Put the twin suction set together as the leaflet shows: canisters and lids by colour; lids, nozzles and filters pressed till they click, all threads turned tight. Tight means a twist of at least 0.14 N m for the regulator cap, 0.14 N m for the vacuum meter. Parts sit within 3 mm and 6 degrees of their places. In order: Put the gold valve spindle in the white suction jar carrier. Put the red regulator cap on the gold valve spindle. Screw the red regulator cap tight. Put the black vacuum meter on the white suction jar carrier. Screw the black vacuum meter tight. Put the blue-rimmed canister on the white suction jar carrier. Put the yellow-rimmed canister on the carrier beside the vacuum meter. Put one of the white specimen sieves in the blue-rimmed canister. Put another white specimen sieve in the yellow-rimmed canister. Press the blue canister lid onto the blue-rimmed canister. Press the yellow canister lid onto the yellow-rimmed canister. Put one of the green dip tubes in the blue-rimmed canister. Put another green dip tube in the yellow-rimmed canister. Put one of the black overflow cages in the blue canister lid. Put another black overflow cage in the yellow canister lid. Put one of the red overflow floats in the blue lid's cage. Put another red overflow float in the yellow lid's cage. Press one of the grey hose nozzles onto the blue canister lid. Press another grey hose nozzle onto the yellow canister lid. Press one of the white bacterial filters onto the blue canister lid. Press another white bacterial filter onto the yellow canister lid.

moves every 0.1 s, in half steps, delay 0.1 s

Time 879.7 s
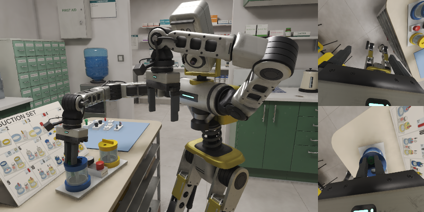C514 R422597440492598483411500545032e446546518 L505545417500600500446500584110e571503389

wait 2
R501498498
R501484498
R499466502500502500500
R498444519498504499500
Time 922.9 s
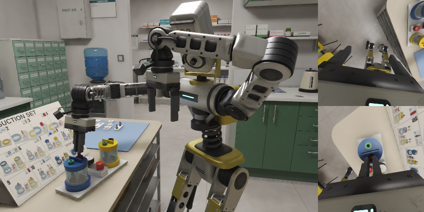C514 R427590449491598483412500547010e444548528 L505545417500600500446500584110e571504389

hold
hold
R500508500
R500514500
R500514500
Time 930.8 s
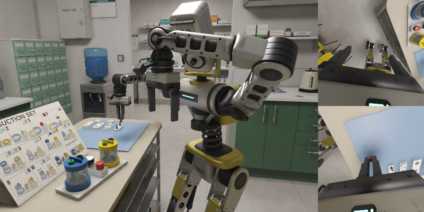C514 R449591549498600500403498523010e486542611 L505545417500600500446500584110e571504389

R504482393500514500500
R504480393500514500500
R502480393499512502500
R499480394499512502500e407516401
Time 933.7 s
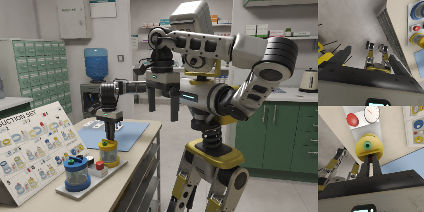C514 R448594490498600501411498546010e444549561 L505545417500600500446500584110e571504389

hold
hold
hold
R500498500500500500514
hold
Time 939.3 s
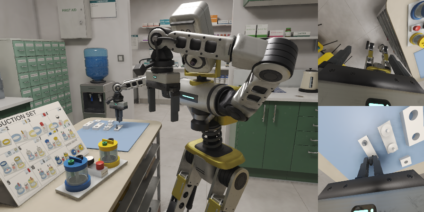C514 R437607602500600500411500545014e506542617 L505545417500600500446500584110e571504389

R490464398
R490476394
R491480392
R491484392
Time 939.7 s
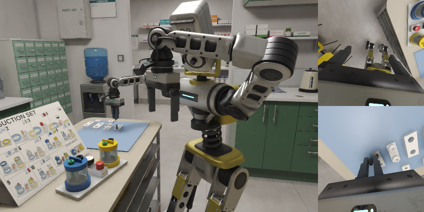C514 R435600580500600501411500545014e496542615 L505545417500600500446500584110e571504389

R491486392
R491486392
R489486391
R491488392
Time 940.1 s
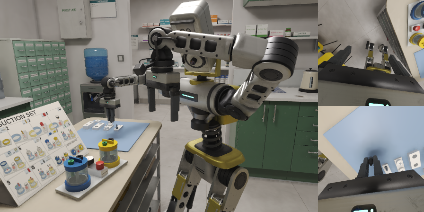C514 R432596554500600501411500545014e480544608 L505545417500600500446500584110e571504389

R491488392
R491486392
R489484391
R489486391e426504421
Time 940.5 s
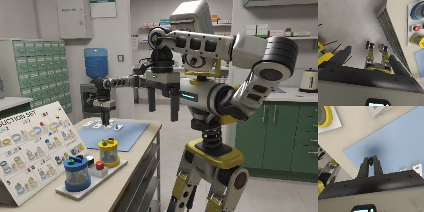C514 R431594534500600501411500545014e462547595 L505545417500600500446500584110e571504389

R491486392e434500418
R491486392e441500410
R491486392e448496409
R489486391e455492404
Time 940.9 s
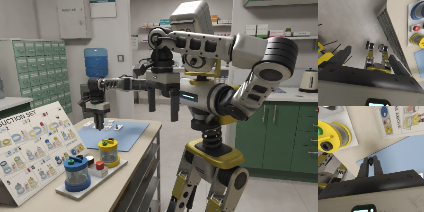C514 R428590508501600501411500545014e449547575 L505545417500600500446500584110e571504389

R491486392e463496401
R491486392
R491486392
R491486392
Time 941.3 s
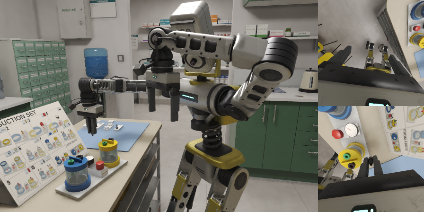C514 R426587485501600501411500545014e443546553 L505545417500600500446500584110e571504389

R491486392
R489486391
R489488391
R488490393
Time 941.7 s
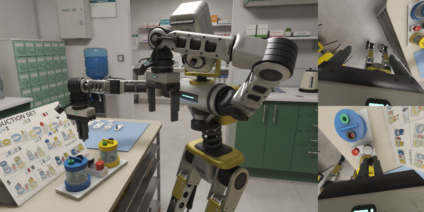C514 R425585464501600501411501545014e443543529 L505545417500600500446500584110e571504389

R489496397
R490502403
R493518430
R495532464
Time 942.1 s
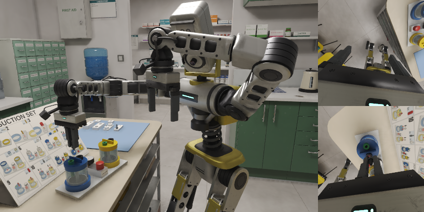C514 R423584443501600501411501545014e452541506 L505545417500600500446500584110e571504389

R494528489
hold
hold
hold
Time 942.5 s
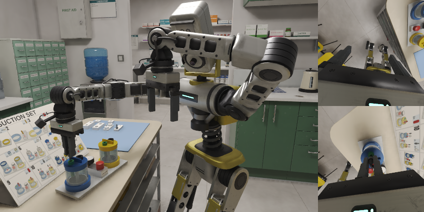C514 R423589440500600500411500545014e453542505 L505545417500600500446500584110e571504389

R500504500
R500508500
R500512500
R500514500
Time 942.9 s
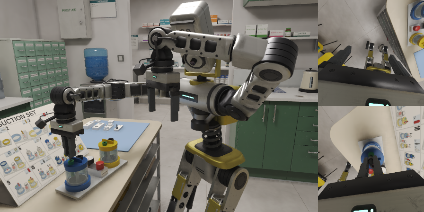C514 R423590440500600500411500545014e453543505 L505545417500600500446500584110e571504389

R500518500
R500518500
R500514500
hold
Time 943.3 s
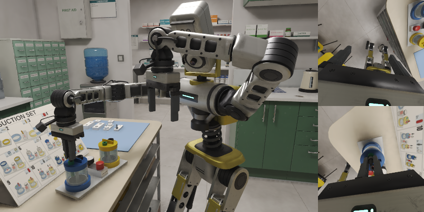C514 R423592440500600500411500545014e453544505 L506545417500600500446500584110e571504389

hold
R500518500
R500524500
R500528500
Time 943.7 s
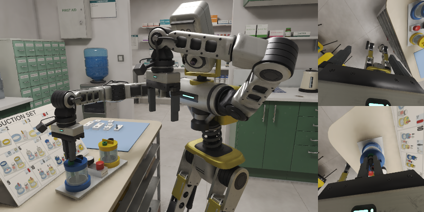C514 R423593440500600500411500545014e452545505 L506545417500600500446500584110e571504389

R500534500
hold
hold
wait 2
R500514500
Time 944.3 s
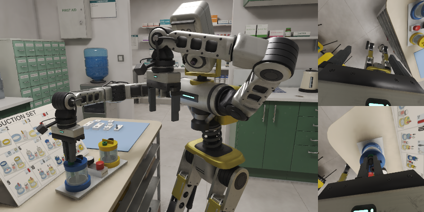C514 R422594440499600500411500545014e452545505 L506545417500600500446500584110e571504389

R500502500
R500500500
R500500500500500500514
hold
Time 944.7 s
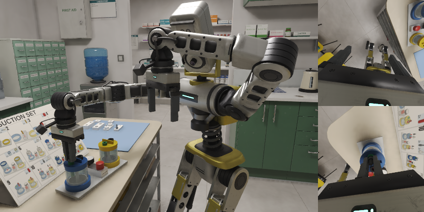C514 R423594440500600500411500545022e453545505 L505545417500600500446500584110e571504389

hold
hold
R500494500
R500468500
R500440504
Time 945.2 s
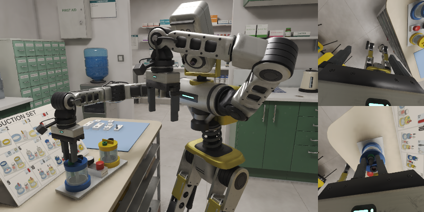C514 R422591440500600500411500545028e453544505 L505545417500600500446500584110e571504389

R503438526
R506456554500498500506
R504480586501500498500
R506498605
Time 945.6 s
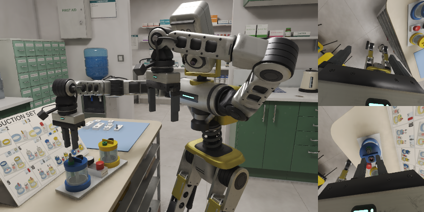C514 R423581451500600500411500545034e447540517 L505545417500600500446500584110e571504389

R508512614
R510516615
R510518615
R508518614
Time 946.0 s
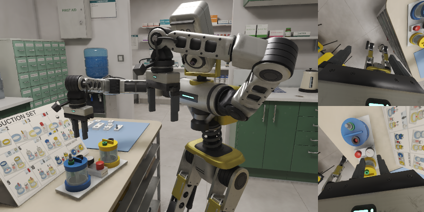C514 R425583472500600500411500545034e442544543 L505545417500600500446500584110e571504389

R508520614
R508518614
R510518615
R508518614
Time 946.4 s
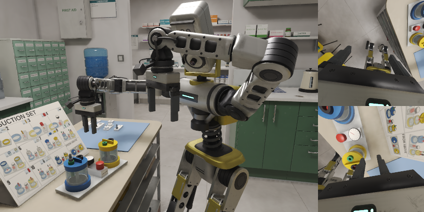C514 R427587496500600500411500545034e446547567 L505545417500600500446500584110e571504389

R508518614
R509518613
R509516613
R509516613
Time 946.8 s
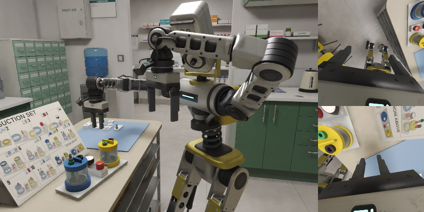C514 R429591520500600500411500545034e457548588 L505545417500600500446500584110e571504389

R508518614500502500500
R508518614
R509516613
R510516611
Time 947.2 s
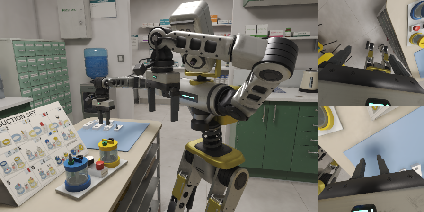C514 R430594544500600500411500546034e474546605 L505545417500600500446500584110e571504389

R509516613
R508516614e577490538
R506516613e573496532
R507518612
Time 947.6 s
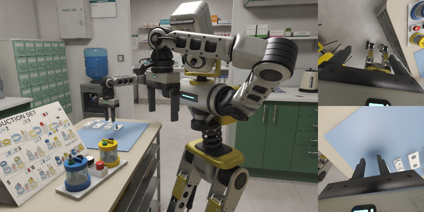C514 R432598571500600500411500546034e491543614 L505545417500600500446500584110e571504389

R508524610
R509530604
R506538578
R503542546
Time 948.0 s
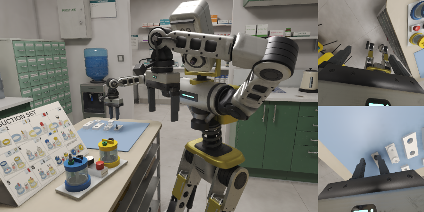C514 R434605592500600500411500546034e502542616 L505545417500600500446500584110e571504389

R502528519
hold
R500500500
hold
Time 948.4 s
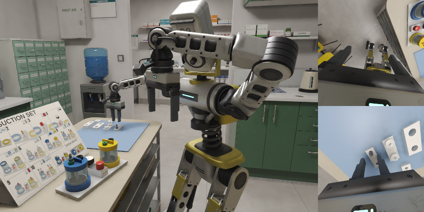C514 R434608595500600500411500546034e502541617 L505545417500600500446500584110e571504389

R498504499
R500524500
R500546500
R500554500e492506498
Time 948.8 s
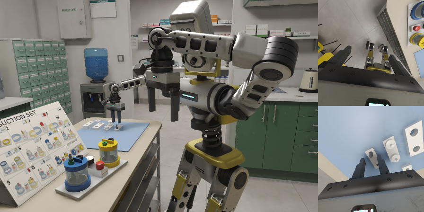C514 R434615595500600500411500546034e501541616 L505545417500600500446500584110e571504389

R500548500e494508499
R500528500
hold
hold
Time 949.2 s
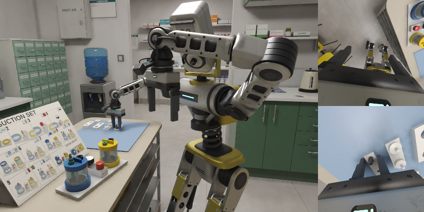C514 R434620595500600500411500546034e499542616 L505545417500600500446500584110e571504389

hold
R500500500500500500466
hold
hold
hold
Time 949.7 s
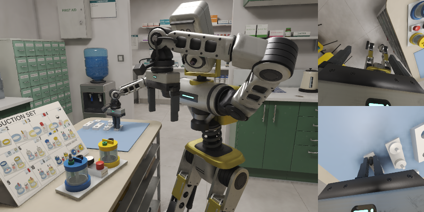C514 R434620595500600500411500546014e499542616 L505545417500600500446500584110e571504389

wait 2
R500484500
R502468496
R507448475
R514438451
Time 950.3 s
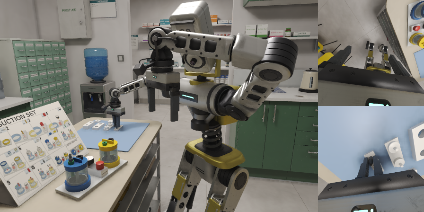C514 R435614593500600500411500546014e501542616 L505545417500600500446500584110e571504389

R520448423
R526464402e482504496
R527472391e471512495
R525472390
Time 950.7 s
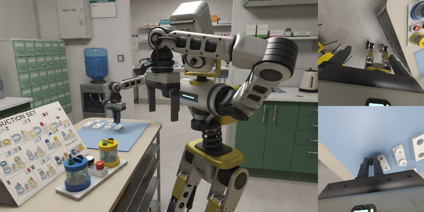C514 R440604574500600501411500546014e498542616 L505545417500600500446500584110e571504389

R521474390
R521474390
R517474389
R514474390
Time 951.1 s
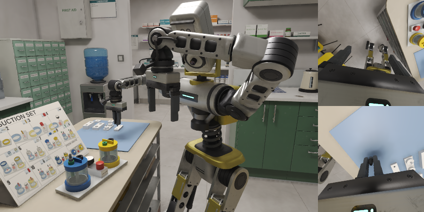C514 R444599553500600501411500546014e483544610 L505545417500600500446500584110e571504389

R511474388
R508472389
R506472388
R502472388e413500408 Le500500500
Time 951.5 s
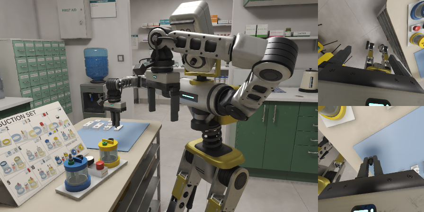C514 R446593526500600500411500546014e463547596 L505545417500600500446500584110e571504389

R499474389
R497474388
R495474387
R493474388
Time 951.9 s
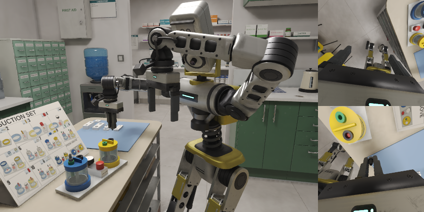C514 R446588505500600501411500546014e448546573 L505545417500600500446500584110e571504389

R491480392
R489488402
R492512432
R495534464
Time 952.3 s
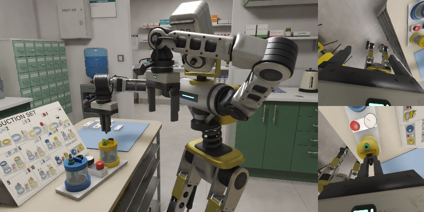C514 R444584483501600501411500546014e443545553 L505545417500600500446500584110e571504389

R498530490
hold
hold
R500500500
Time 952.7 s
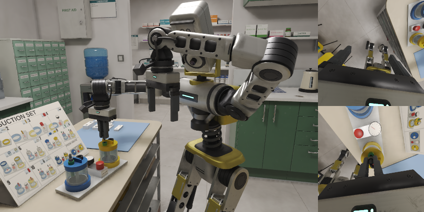C514 R443589481500600500411500546014e442547552 L505545417500600500446500584110e571504389

hold
R500504500
R499508502
R499512502
R500514500
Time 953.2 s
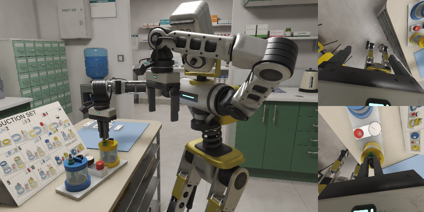C514 R443590481500600500411500546014e442547552 L505545417500600500446500584110e571504389

R500518500
R500518500
R500514500
hold
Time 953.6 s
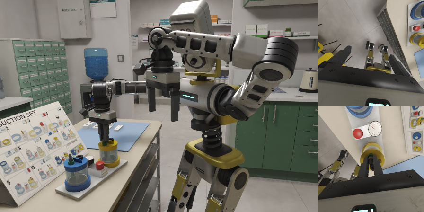C514 R443592481500600500411500546014e443548552 L506545417500600500446500584110e571504389

hold
hold
R500516500
R500524500
R500530500
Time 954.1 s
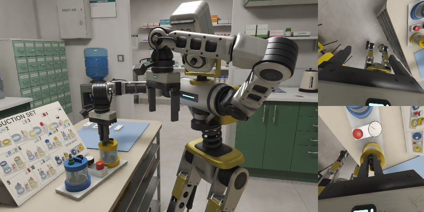C514 R443594481500600500411500546014e443549552 L506545417500600500446500584110e571504389

R500532500
hold
R501528503
hold
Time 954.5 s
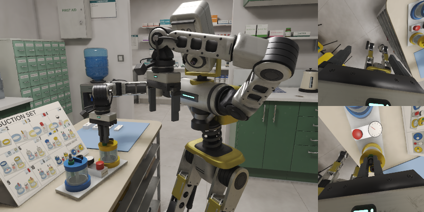C514 R443594481499600499411500546014e443549553 L506545417500600500446500584110e571504389

hold
hold
R502524501
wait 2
R501512503e500496500
R501502503
